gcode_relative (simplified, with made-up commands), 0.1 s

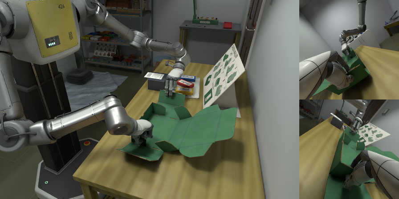R 570 -76 789, 4 10 -99, 27 96 11, 0, tips 18 42 122, 20 56 122, 7 49 68, -11 47 60. L 556 255 843, 2 -41 -91, -4 91 -41, 0, tips 18 -44 132, 21 -57 134, 1 -57 133, -11 -44 63. Base. Camera 875 -633 1403, -37 76 -54, 90 44 0

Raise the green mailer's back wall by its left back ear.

T1 G91 G1 X0.1 Y-2.6 Z-0.2 A0.5 B-1.9 C-0.9 S0.0
T2 G91 G1 X2.0 Y-16.5 Z10.0 A3.0 B0.1 C-0.2 S0.0
T2 M100 (ring) 0.0 -0.5 -1.0
